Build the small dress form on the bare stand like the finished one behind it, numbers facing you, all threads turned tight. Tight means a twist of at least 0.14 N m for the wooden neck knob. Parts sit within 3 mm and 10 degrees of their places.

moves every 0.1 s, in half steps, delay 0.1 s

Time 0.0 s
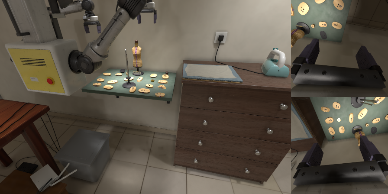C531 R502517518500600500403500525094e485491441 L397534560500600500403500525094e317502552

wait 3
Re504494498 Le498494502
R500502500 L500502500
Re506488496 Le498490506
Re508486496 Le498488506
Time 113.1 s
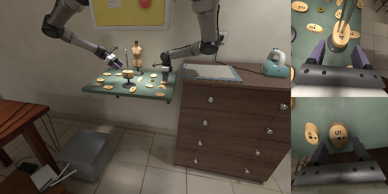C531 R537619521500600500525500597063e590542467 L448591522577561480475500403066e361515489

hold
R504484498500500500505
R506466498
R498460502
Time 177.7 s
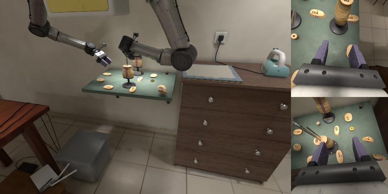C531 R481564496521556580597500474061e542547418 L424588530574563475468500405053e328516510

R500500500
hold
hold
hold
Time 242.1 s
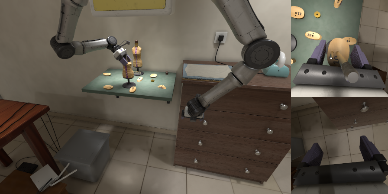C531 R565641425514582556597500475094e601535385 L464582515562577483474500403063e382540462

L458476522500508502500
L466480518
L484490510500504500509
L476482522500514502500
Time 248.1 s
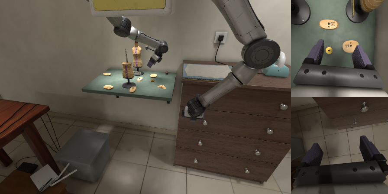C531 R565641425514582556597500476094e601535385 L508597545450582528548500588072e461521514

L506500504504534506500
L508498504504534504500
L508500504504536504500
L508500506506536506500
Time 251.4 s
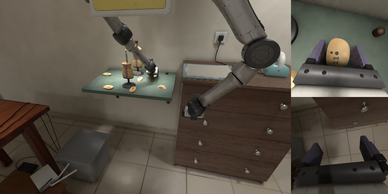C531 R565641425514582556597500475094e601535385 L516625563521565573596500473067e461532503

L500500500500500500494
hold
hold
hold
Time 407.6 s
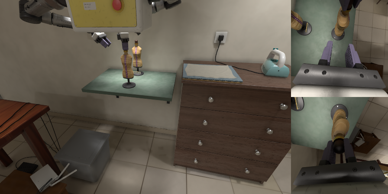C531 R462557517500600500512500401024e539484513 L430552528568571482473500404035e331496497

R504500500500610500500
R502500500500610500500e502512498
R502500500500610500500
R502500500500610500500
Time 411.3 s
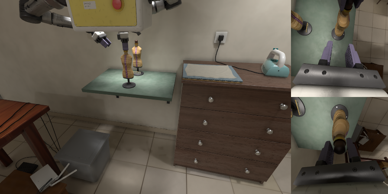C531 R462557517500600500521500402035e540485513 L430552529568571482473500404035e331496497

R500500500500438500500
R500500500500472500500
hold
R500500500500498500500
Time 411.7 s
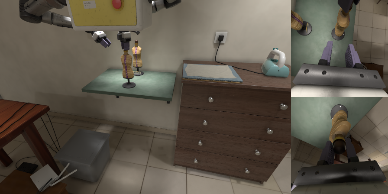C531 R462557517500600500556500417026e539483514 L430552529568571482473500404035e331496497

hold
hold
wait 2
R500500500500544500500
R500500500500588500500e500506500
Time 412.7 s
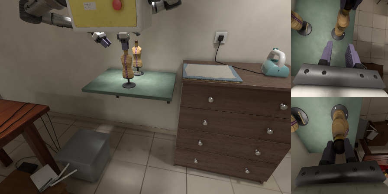C531 R462557517500600500479500402025e540485513 L430552529568571482473500404035e331496497

R500500500500606500500e502512498
R500500500500606500500
R500500500500606500500
R500500502500606500500
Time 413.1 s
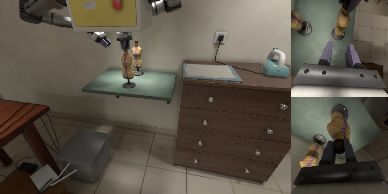C531 R462558517500600500415500447025e541489513 L430552529568571482473500404035e331496497

R502500502500606500500e504516496
R502500502500606500500
R502500502500608500500
R502500500500608500500
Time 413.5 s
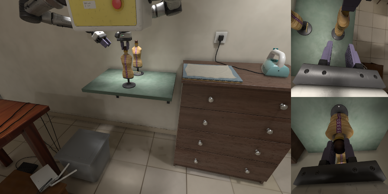C531 R462558517500600500403500523024e542493512 L430552529568571482473501404035e331496497

R502500500500606500500e506522494
R502500500500602500500
R500500500500570500500
R500500498500532500500
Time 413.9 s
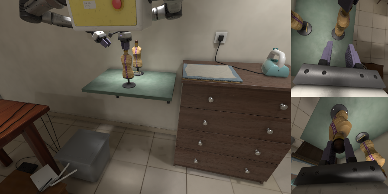C531 R462557517500600500443500582025e543498510 L430552529568571482473501404035e331496497

hold
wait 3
R500500498500500500511
hold
hold
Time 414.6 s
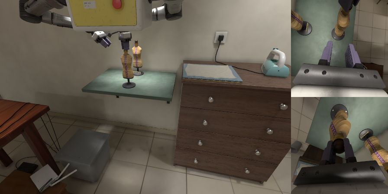C531 R462557517500600500449500586024e543500510 L430552529568571482473500404035e331496497

hold
hold
R500500502
hold
hold
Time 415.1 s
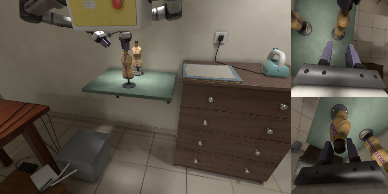C531 R462557517500600500449500586035e543500510 L430552529568571482473500404035e331496497

hold
R500500500500458500500e498486504
R500500500500416500500
R500500500500400500500
R500500500500398500500e496476506
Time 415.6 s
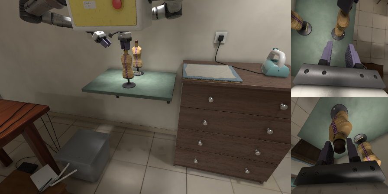C531 R462557517500600500426500567035e542497511 L430552529568571482473500404035e331496497

R500500500500398500500
R500500500500398500500
R500500500500398500500e492474506
R500500500500404500479
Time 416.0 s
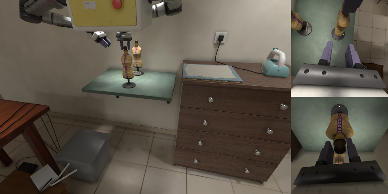C531 R462558517500600500400500497035e542493512 L430552529568571482473500404035e331496497

R500498500500436500500
R500500500500472500500
hold
hold
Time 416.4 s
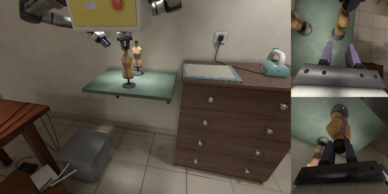C531 R462557517499600500413500450025e541489513 L430552529568571482473500404035e331496497

hold
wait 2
R502500500500544498500
R502500500500588498500
R500500502500606500500
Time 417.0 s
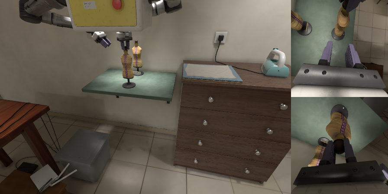C531 R462557517500600500408500461024e541490512 L430552529568571482473500404035e331496497

R500500502500608500500e506516496
R502500500500608500500
R502502500500600500500
R502502500500568500500
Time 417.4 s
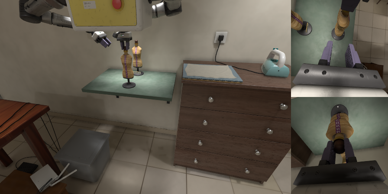C531 R462557517500600500407500537024e542494511 L430552529568571482473501404035e331496497

R502502500500532500500
R502500500500512500500
R500500498
hold
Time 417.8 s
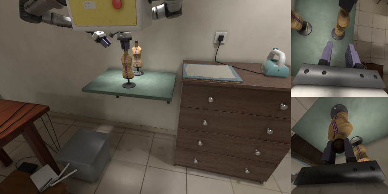C531 R462557517500600500423500563025e542497511 L430552529568571482473500404035e331496497

hold
R500500498500502500523
hold
hold
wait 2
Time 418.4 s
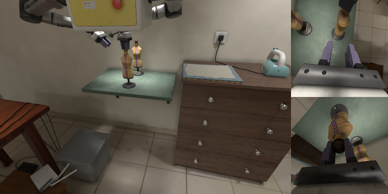C531 R462557517500600500423500564030e542497511 L430552529568571482473500404035e331496497

hold
hold
hold
R500486500
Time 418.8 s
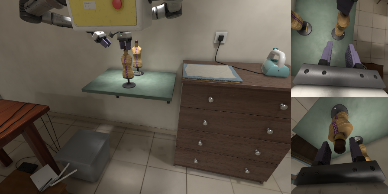C531 R462557517500600500423500564048e542497511 L430552529568571482473500404035e331496497

R500460500
R500438502e502458508
R500428500
R500434500
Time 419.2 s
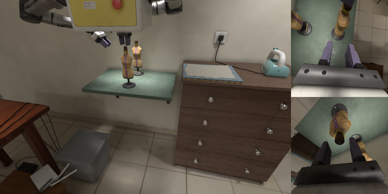C531 R462548517500600500423500564048e543492512 L430552529568571482473500404035e331496497

R500452500
R500474500
R500490500
hold
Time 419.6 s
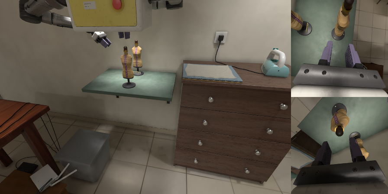C531 R462539517500600500423500564048e543486512 L430552529568571482473500404035e331496497

hold
hold
hold
hold
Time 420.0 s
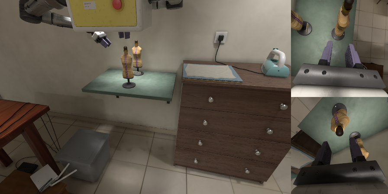C531 R462539517500600500423500564048e543486512 L430552529568571482473500404035e331496497

hold
hold
hold
hold
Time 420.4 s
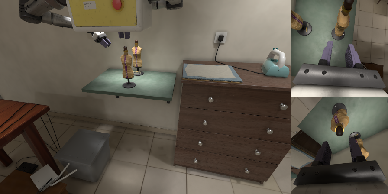C531 R462539517500600500423500564048e543486512 L430552529568571482473500404035e331496497

done
